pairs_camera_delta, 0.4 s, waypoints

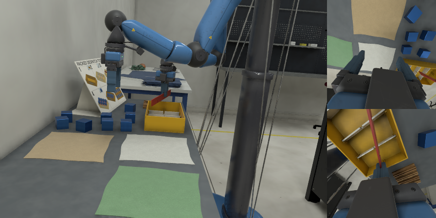R 4 -78 1425, -7 97 25, -95 -14 29, 3. L -179 -83 969, -7 97 25, 0 -25 97, 94. Base. Camera 1193, 7 -97 -25

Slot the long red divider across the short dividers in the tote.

R: position x=+5 y=+33 z=-75 rotation rx=+0.5 ry=-18.5 rz=-4.5 grip=-3 | L: position x=+0 y=+0 z=+0 | base forward=+0 left=+0 turn_left=+0.0
